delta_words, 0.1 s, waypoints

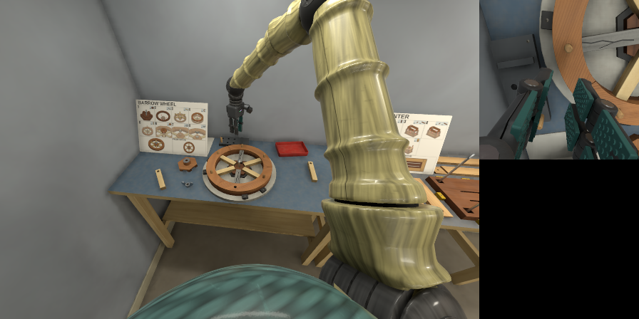R -19 506 790, -1 100 1, -54 0 -84, 26. Base. Head -24 43. Camera 647, 0 68 73, 100 0 0

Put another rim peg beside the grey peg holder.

R right 34 down 30 near 24 tipnear 1 cw 4 B500500500 E501500
